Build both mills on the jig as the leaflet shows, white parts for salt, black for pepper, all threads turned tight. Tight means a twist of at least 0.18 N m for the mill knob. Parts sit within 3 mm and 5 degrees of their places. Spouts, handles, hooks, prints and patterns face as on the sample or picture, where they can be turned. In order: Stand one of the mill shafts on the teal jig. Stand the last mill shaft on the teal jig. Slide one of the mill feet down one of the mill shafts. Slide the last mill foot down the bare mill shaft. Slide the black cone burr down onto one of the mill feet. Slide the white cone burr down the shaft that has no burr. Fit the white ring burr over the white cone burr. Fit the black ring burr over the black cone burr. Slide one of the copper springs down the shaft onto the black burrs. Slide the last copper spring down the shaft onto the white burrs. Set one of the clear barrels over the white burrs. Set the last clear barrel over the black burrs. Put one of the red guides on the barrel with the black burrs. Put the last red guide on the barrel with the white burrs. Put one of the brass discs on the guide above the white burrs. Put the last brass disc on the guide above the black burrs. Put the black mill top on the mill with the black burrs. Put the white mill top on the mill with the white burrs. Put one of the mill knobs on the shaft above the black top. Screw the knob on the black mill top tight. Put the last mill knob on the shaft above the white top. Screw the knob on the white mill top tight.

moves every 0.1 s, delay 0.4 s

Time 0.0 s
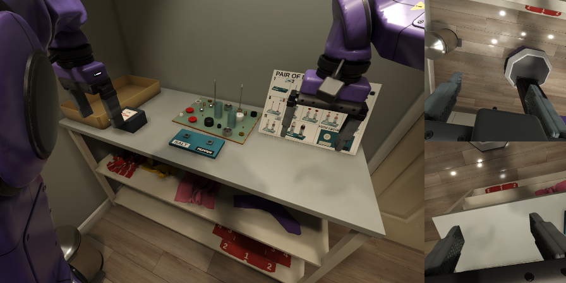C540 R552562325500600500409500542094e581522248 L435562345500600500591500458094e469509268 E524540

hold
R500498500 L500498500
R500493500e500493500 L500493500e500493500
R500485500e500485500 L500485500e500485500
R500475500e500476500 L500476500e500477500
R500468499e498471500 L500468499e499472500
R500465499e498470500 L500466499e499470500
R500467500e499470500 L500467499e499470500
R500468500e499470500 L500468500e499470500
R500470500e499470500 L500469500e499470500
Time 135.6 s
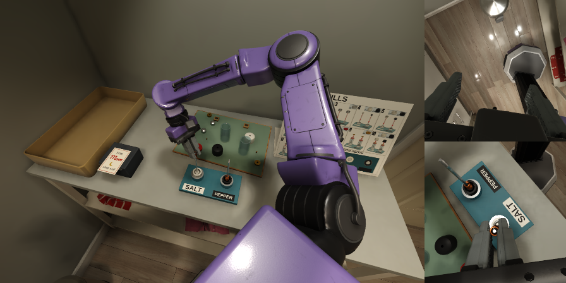C549 R487630345532590470431500427012e544546343 L368559214500600500573500568094e452505215 E457550

R500555500e488527508
R500551500e488524506
R500539500e491518504
R500527500e494514503
R500515500
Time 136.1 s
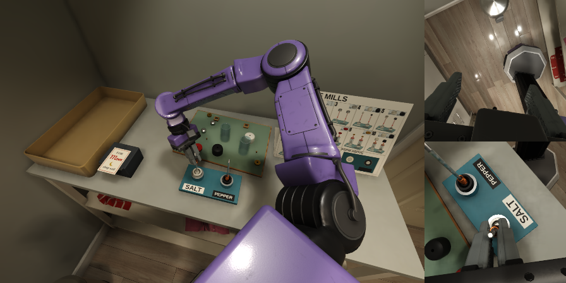C549 R487642345532589469431500427012e542551345 L368559214500600500573500568094e452505215 E457550

R500507500
hold
hold
hold
R500500500500500500516
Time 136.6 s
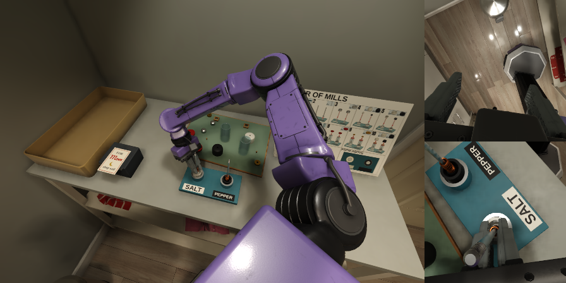C549 R487655345532590470431500427012e538559347 L368559214500600500573500568094e452505215 E457550

hold
hold
hold
R497496502
R492488507
R486479513
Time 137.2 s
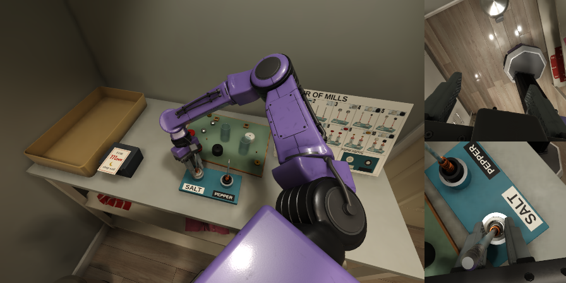C549 R487655345532590470431500427028e538559347 L368559214500600500573500568094e452505215 E457550

R482471518
R484470524501499500533
R490472529501498500500
R501478536500497500500
R514484543500496500500e506502501
R525489549500495500500e513507503
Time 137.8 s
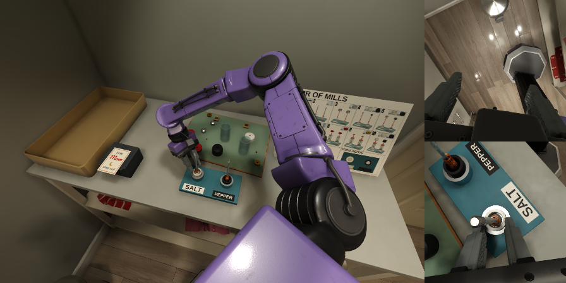C549 R484650348532590470431500427028e536557346 L368559214500600500573500568094e452505215 E457550

R534492552501494500500
R541492551501493500500
R545491546501493500500
R549490538500493500500
R552489529500493500500e537500499
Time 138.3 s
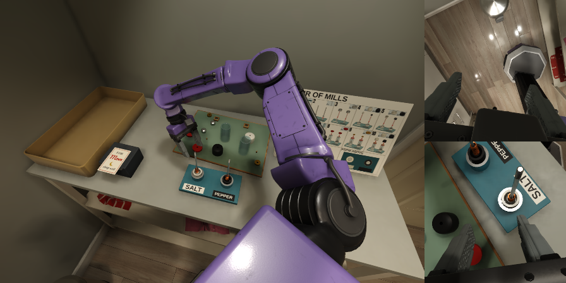C549 R485642362533590471434500425061e535556346 L368559214500600500573500568094e452505215 E457550

R556489520500493500500e547500496
R561489511501493500500
R566491503501493500500
R568494496501493500500
R563499491500494500500
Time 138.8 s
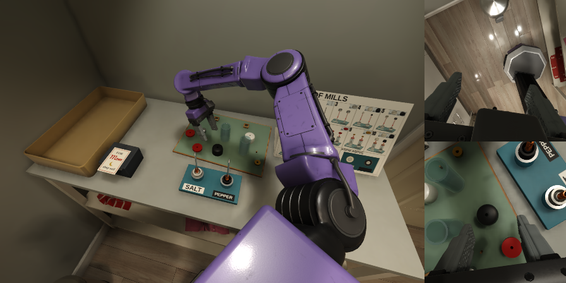C549 R503638379535590475442500419061e548557346 L368559214500600500573500568094e452505215 E457550

R554505489500494500500
R541512491
R527517494
R515516496e512513496
R506511498
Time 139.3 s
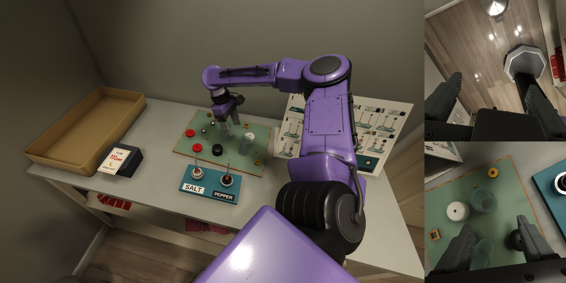C549 R526635380536591479449500414061e567558342 L368559214500600500573500568094e452505215 E457550

hold
hold
hold
hold
R500510500
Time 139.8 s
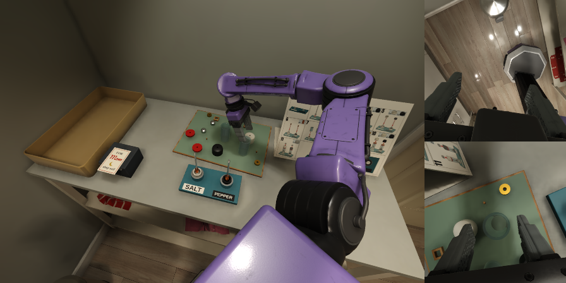C549 R537640378537591480452500412061e578564338 L368559214500600500573500568094e452505215 E457550

R500520500
R500531500
R500535500
R500533501500499500500
R500527500
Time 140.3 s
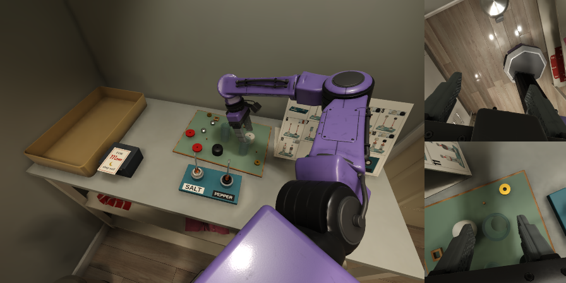C549 R537643378537591480452500413061e577564339 L368559214500600500573500568094e452505215 E457550

R500517500
hold
hold
R500501500500500501475
R500500500
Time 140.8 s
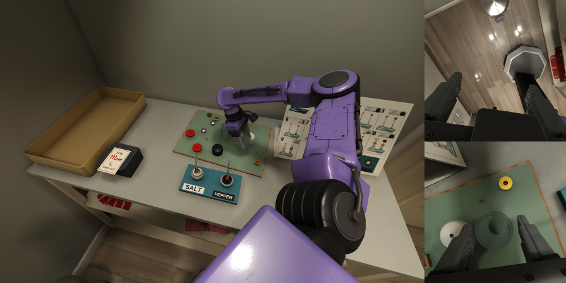C549 R537654378538590480452500412061e573566341 L368559214500600500573500568094e452505215 E457550

hold
hold
hold
hold
R500489500
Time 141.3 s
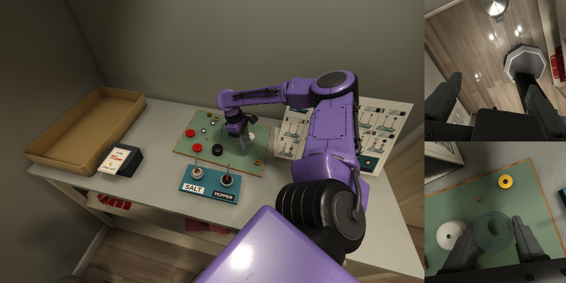C549 R537655378537591480452500412048e573566341 L368559214500600500573500568094e452505215 E457550

R499478499
R495468497500499500500e509495495
R488463492500498499500e506493496
R477462484500496499500e499490499
R466463478500495499500e493485501
R458462472500494500500
R454460470500493500500
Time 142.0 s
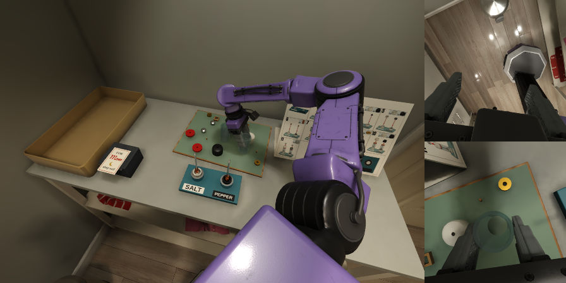C549 R536649377537591480453500412048e575565340 L368559214500600500573500568094e452505215 E457550

R453456468500493500500
R454451469500492500500
R456446470499492500500
R457445471499492500500e471465497
R456447471499493500500e469465495
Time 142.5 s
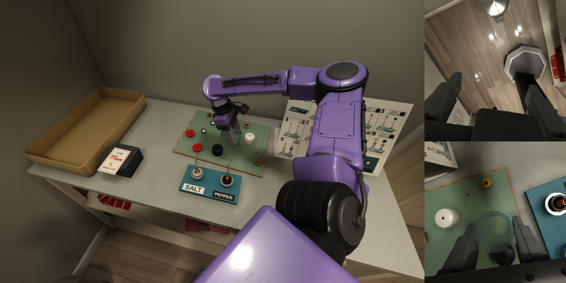C549 R523635369538591483459501409048e573560340 L368559214500600500573500568094e452505215 E457550

R455453469500493500500e465467494
R452461468500493500500e459469494
R451470467500493500500e457472493
R455483470e460481495
R463496475499496500500
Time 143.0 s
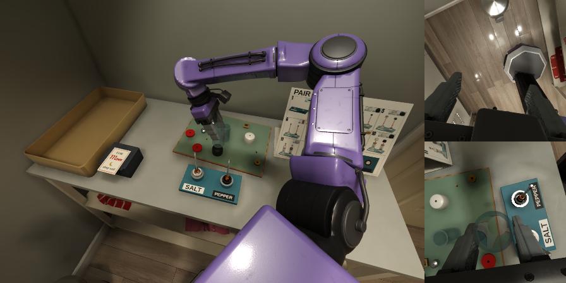C549 R504613357540591487469500405048e560544340 L368559214500600500573500568094e452505215 E457550

R476509484
R487516491
R495515497
hold
hold
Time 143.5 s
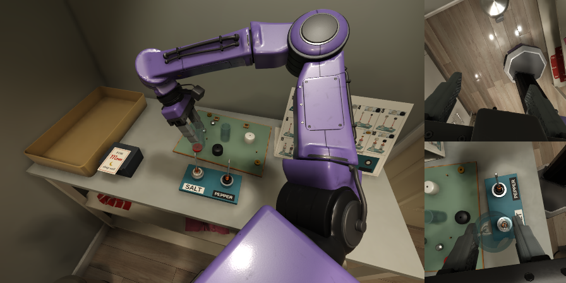C549 R489606347541591490476501403048e548537338 L368559214500600500573500568094e452505216 E457550

R500501499
R500500499
hold
R500501500
R501509500
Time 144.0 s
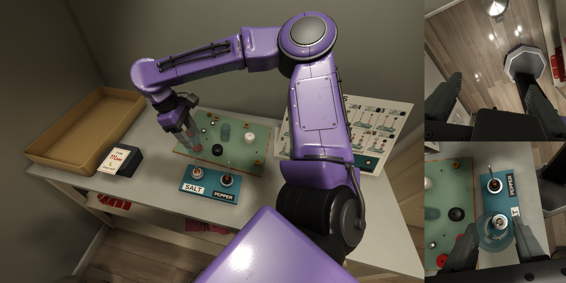C549 R487610345541591490477500403048e544538339 L368559214500600500573500568094e452505215 E457550

R501520500
R501534500e497518510
R500546500
R500553500
R500556500
R500556500e491528511
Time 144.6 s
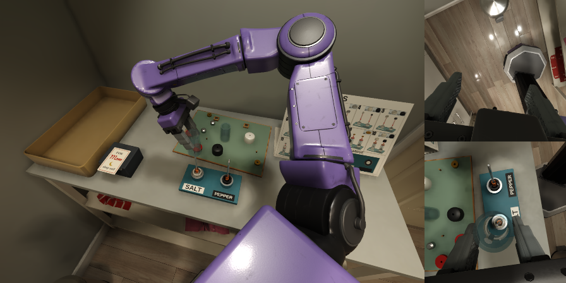C549 R487613345541591490476500403048e543540340 L368559214500600500573500568094e452505215 E457550

R500553500e491528510
R500544500
R500534500
R500520500
hold
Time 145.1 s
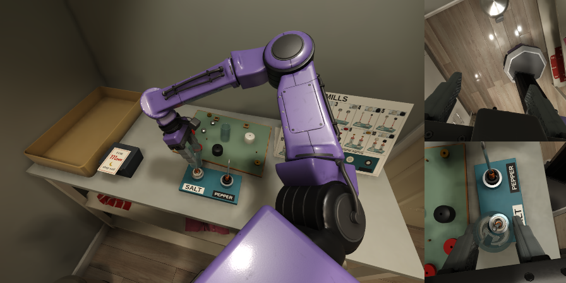C549 R487631345542590490476500403048e540548343 L368559214500600500573500568094e452505215 E457550

hold
hold
hold
R500500500
hold
